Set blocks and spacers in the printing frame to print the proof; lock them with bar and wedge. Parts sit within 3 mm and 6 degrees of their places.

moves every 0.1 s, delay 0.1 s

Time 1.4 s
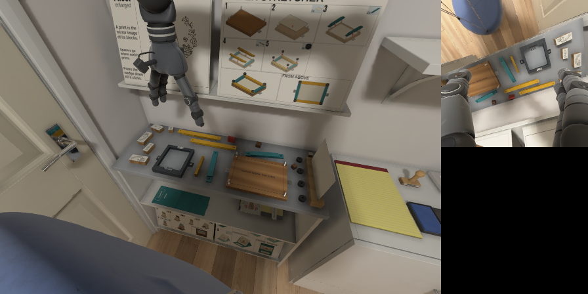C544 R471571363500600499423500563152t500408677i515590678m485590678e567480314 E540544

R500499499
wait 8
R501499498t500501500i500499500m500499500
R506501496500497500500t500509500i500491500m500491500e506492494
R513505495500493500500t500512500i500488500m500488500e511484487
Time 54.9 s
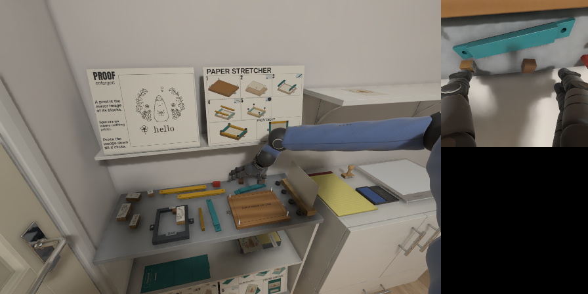C528 R539650442483582554402487488152t500409677i515591678m485590678e648544353 E484528

R504499500t500498500
R501501499
hold
hold
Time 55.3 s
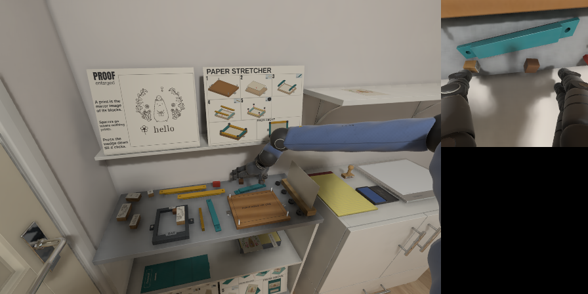C528 R540650442482582554402487488152t500408677i515591678m485590678e649545352 E484528

R501499499
R502499499
R503499500t500500499
R504499500
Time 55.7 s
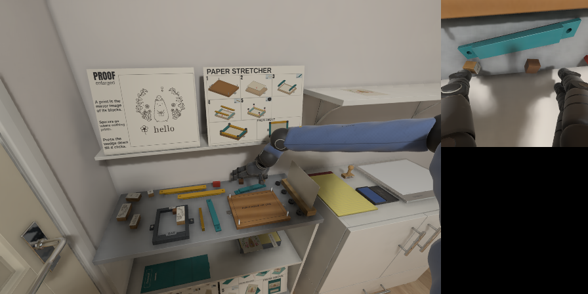C528 R541650442483582554402487488152t500408677i515591678m485590678e650545351 E484528

R504499500
R504499499
R503498499
R503498499
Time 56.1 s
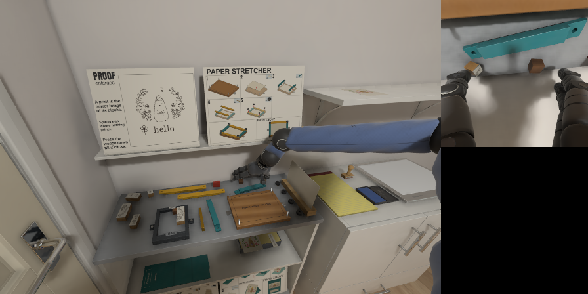C528 R543650442482582554402487488152t500408676i515591678m485590678e651546350 E484528

R504499500
R504500500t500500501
R503499499
R503499499
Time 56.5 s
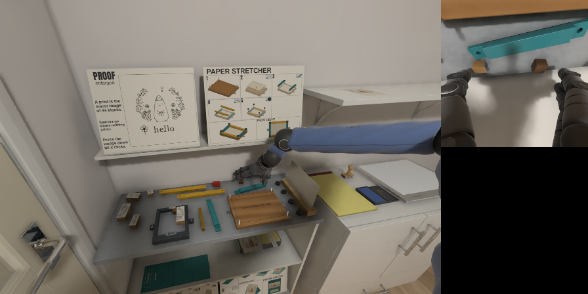C528 R544651443482582554402487488152t500408676i515591678m485590678e652546349 E484528

R503499499
R503500500
R502499500
R502499499
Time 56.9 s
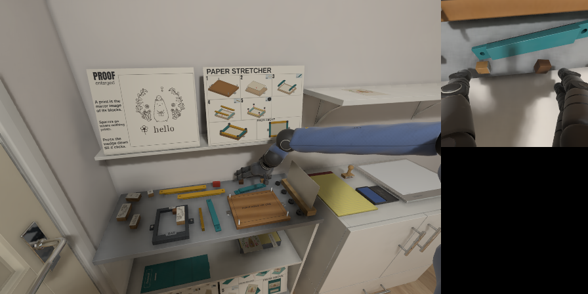C528 R546651443482582554402487488152t500408677i515591678m485590678e653547348 E484528

R503498499e502498498
R503498499
R502498499
R503499499
